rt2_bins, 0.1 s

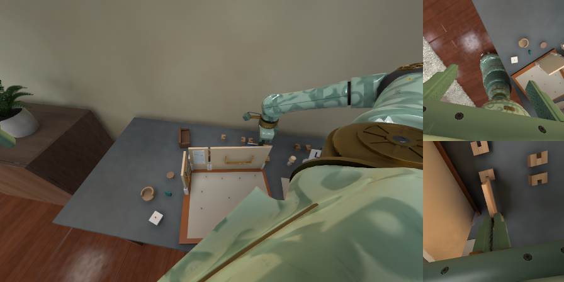R 292 -508 124, -1 -1 -100, 64 -77 0, 5. L 435 152 471, 0 0 -100, 0 -100 0, 110. Base. Head -41 49. Camera 102 -51 647, 50 -43 -75, -65 -76 0

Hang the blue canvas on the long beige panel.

0 128 128 137 128 128 128 255 128 128 128 128 128 128 0 128 128 128 128 128
